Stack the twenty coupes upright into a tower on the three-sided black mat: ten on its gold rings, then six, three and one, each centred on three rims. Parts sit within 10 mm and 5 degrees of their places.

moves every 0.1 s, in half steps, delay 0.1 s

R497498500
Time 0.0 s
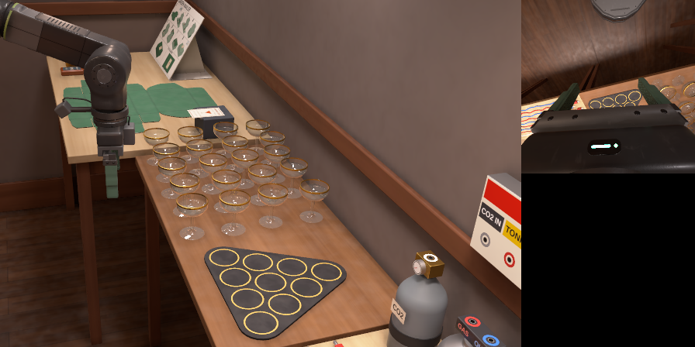C527 R432651532500600500483500599110e350551546

B502502500
B509507500
B518514500
B526521500
R504502505 B533527500
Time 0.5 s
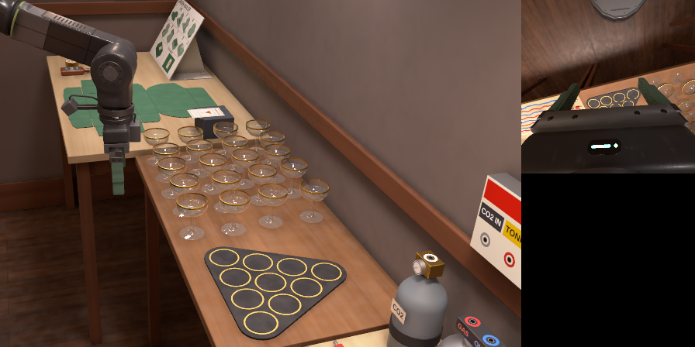C527 R437650538500600500483500599110e355551552

B540532500
B546536500
B550539500
B552541500
B553542500
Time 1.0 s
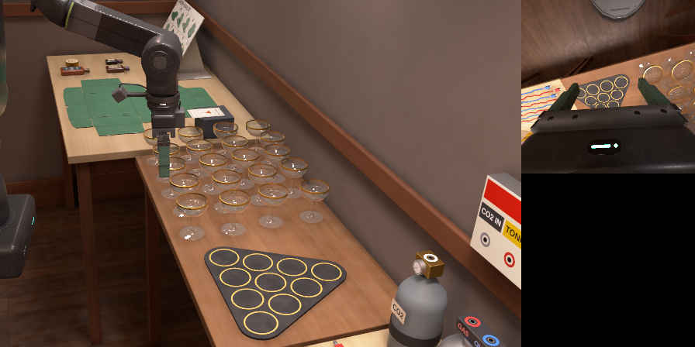C527 R461651564500600500483500599110e377551576

B553542500
B551540500
B547537500
B542534500
B536529500
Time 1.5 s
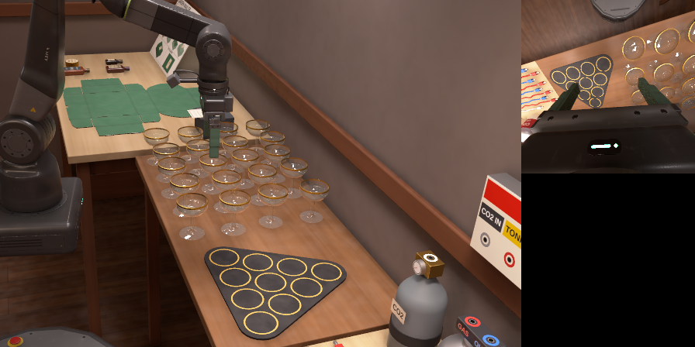C527 R483651588500600500483500599110e399551601

B529523500
B521517500
B513510500
hold
hold
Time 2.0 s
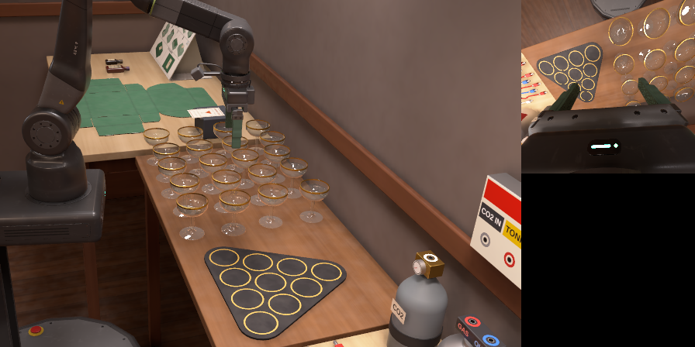C527 R489651596500600500483500599110e407551610

hold
hold
hold
hold
hold
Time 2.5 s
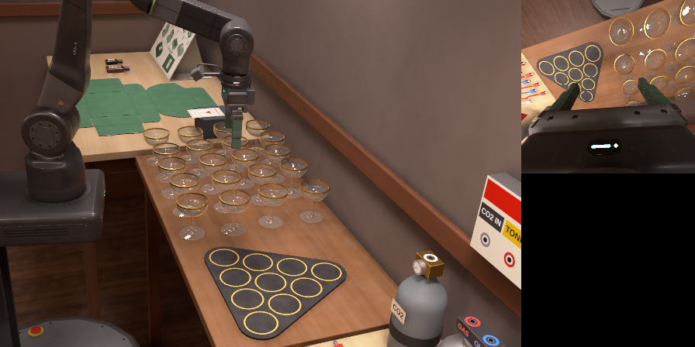C527 R489651596500600500483500599110e407551610

R498514506500500500486
R501534513
R504558522
R504574530
R503588534
R505594535
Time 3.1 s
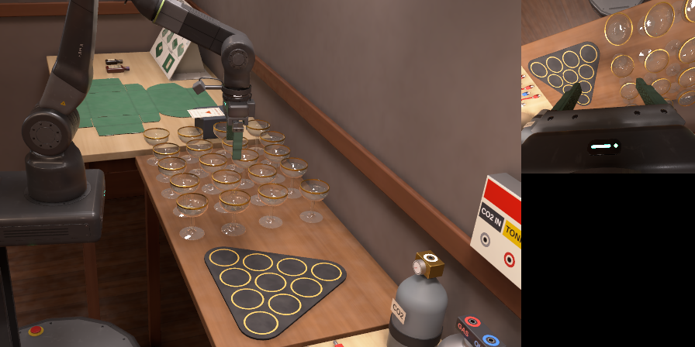C527 R490665601499600500483500599096e416554612

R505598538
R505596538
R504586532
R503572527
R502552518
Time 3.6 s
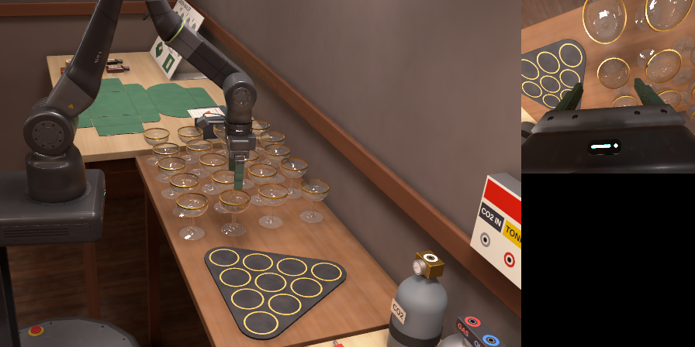C527 R492690610499600500483500599096e432562618

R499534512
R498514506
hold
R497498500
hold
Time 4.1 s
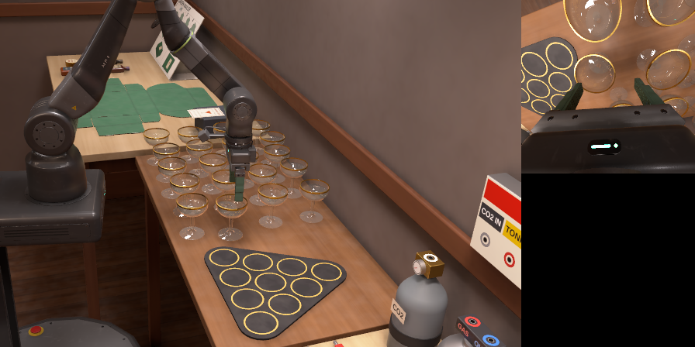C527 R492696612500600500483500599096e436564619

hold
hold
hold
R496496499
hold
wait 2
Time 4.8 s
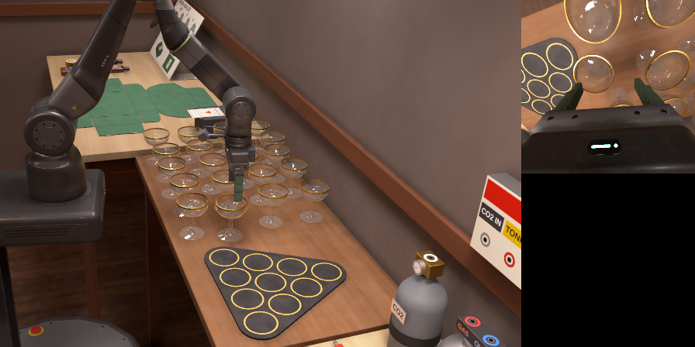C527 R492696612500600500483500599096e435564619

R494500484
R490500469
R488500465
R490498469
R493498483
hold
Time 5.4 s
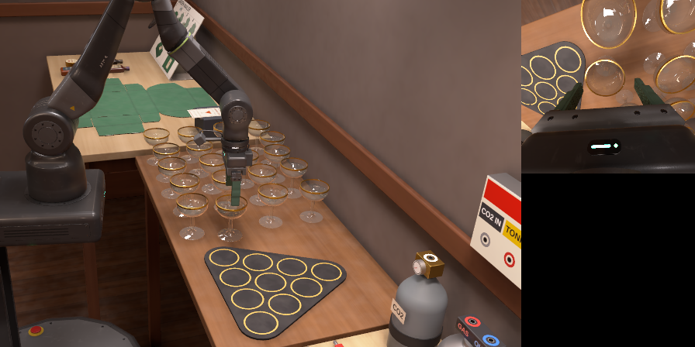C527 R490696605500600500483500599096e435563615

R497500500
hold
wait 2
R498522499
R498542499
R498540499
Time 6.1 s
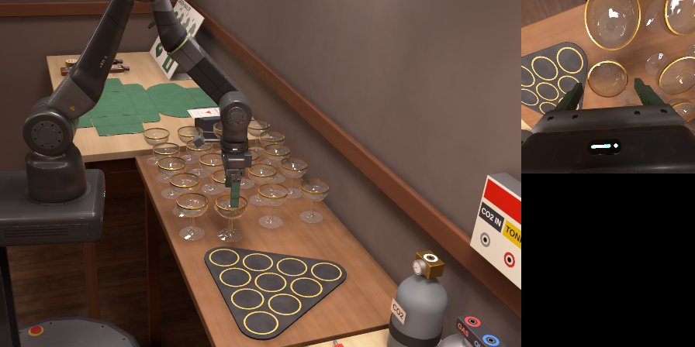C527 R490700605499600500483500599096e438565616

R497526500501500498481
R497514500
R499506502
R500502500
hold
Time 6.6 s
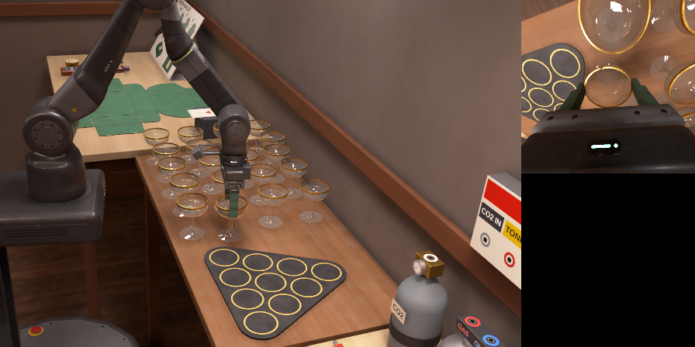C527 R490705605500600500483500599080e441567616

hold
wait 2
R498482499498500499496
R499466494
R504458473500500500500
R512462445
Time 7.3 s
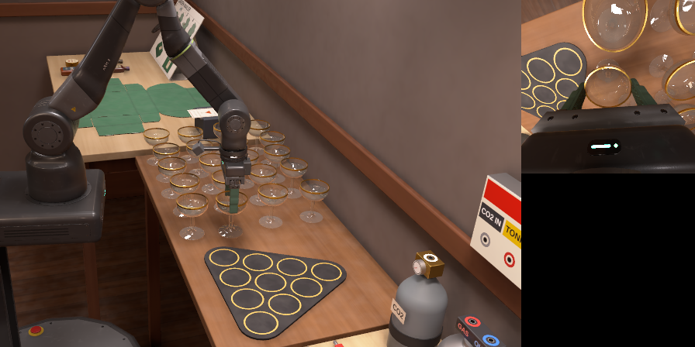C527 R490699603500600500483500599080e437565614

R519472418
R522480400
R523486391
R523488391
R523492391
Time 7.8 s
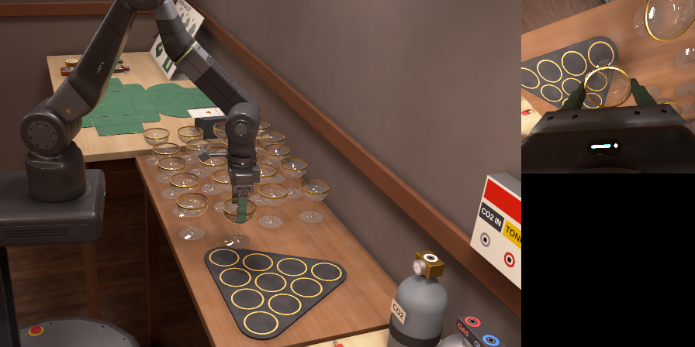C527 R497694574500600501483499599080e439566601

R523494391
R525496392
R525496392
R524496394
R524498394
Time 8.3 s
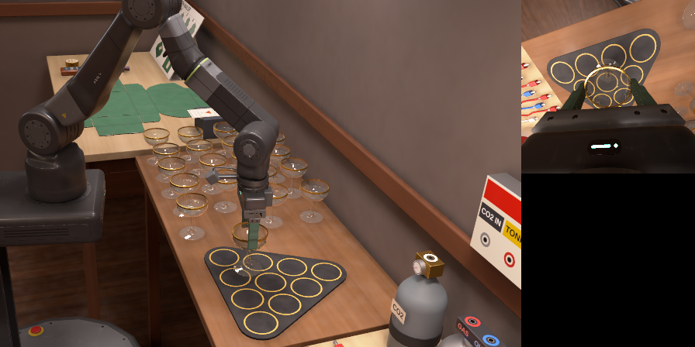C527 R503694548500600501483499599080e445573585

R524500394
R522504396
R520510406
R518514422
R513518448
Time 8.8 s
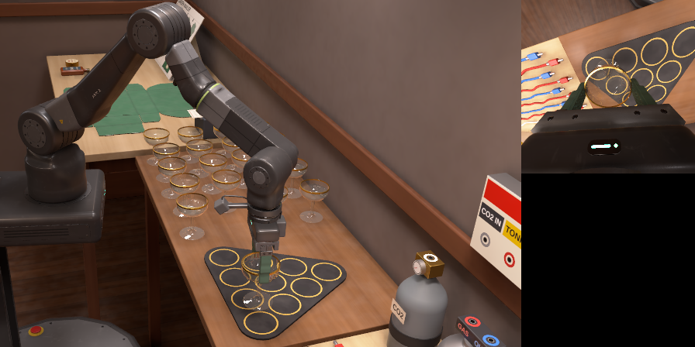C527 R509696521500600501483499599080e450585571

R505518472
R500512490
hold
hold
hold
hold
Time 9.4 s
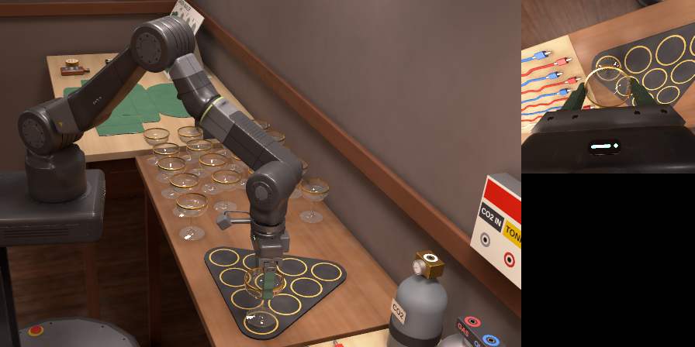C527 R510699517500600500483500599080e452588568

hold
R499496504
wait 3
R496510502
R496520502
R499520502
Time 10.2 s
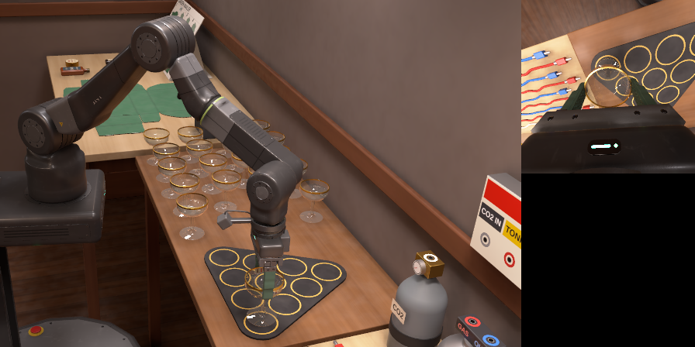C527 R510702518500600500483500599080e453589568

R499510502500500500516
R499502502
hold
hold
hold
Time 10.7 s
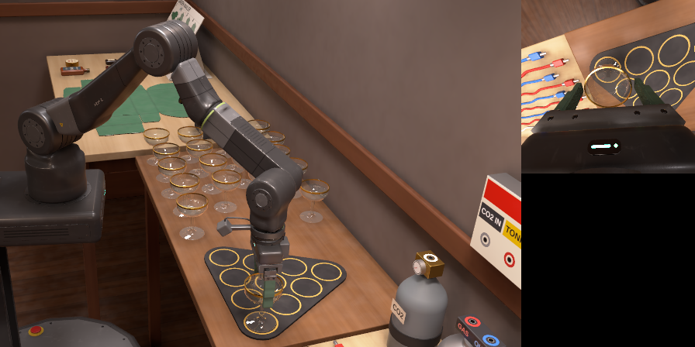C527 R510703518500600500483500599096e453590567

hold
R497482500
R498462503
R499442519
R499436539
R503444568
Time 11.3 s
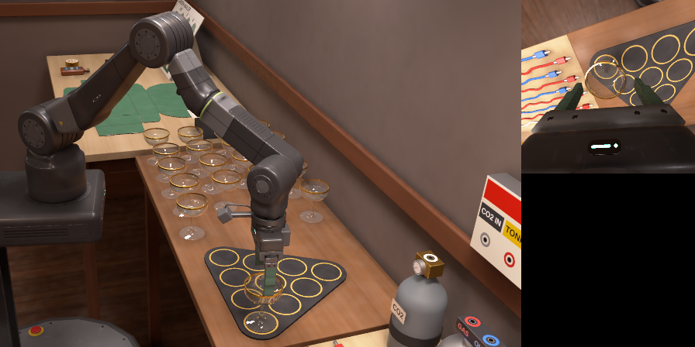C527 R510693521500600500483500599096e450584571

R503458593
R505472607
R503482610
R503490610
R505494611
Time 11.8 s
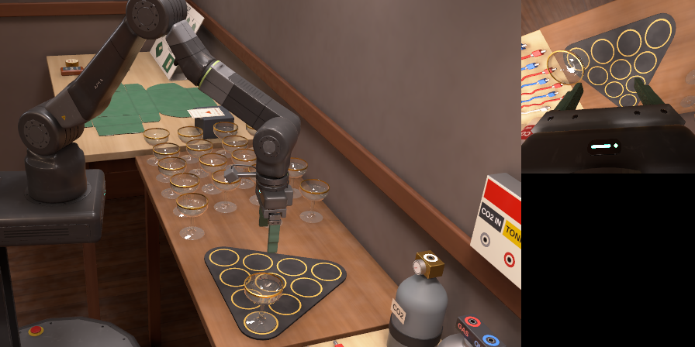C527 R512686548500600500483500599096e446574587

R505496611
R505498611
R505498611
R505498611
R505500611
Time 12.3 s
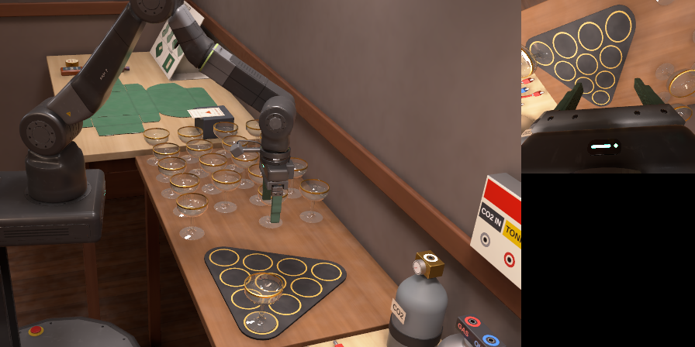C527 R514686578500600500483500599096e445570602

R505500611
R505502611
R506504609
R506510609
R505516607
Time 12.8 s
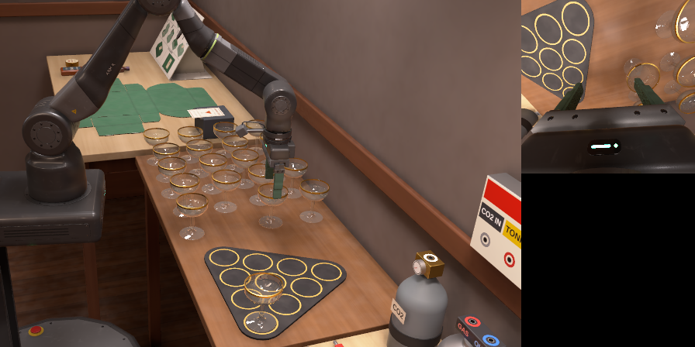C527 R516687607500600500483500599096e445570616

R503524593
R502532573
R500534544
R499528522
R498516506
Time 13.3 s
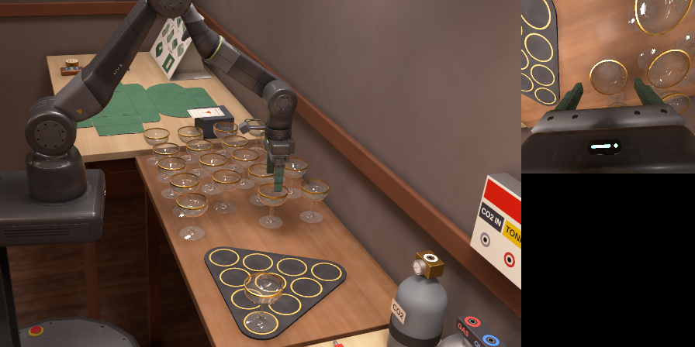C527 R517695624500600500483500599096e448574625

hold
hold
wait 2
R500500497
hold
hold
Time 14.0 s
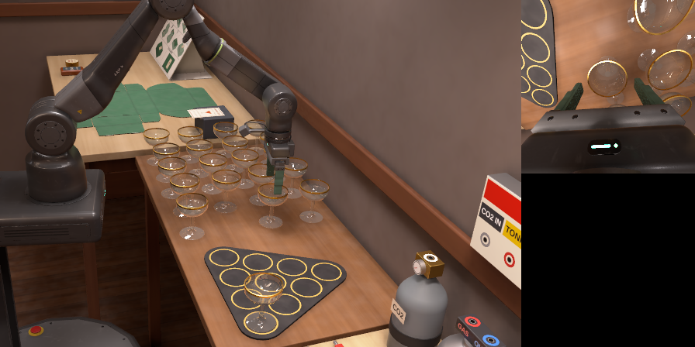C527 R517696624500600500483500599096e449575625

R498498499
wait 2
R498520499
R497540500
R497542500
R498528499500500500481
R497514498
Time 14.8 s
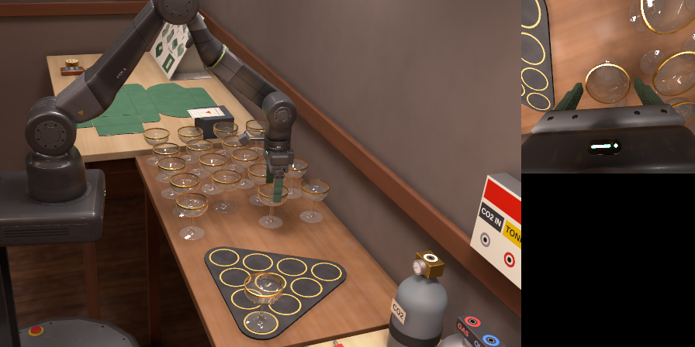C527 R517704624500600500483500599096e453579626

R498506499
hold
hold
hold
hold
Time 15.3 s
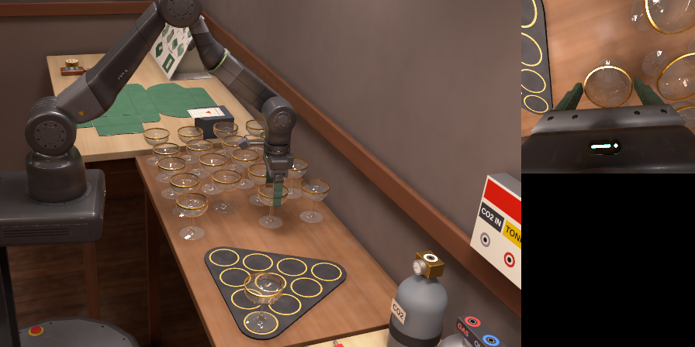C527 R517705624500600500483500599082e453579626

hold
hold
R498482499
R499464494
R500458473
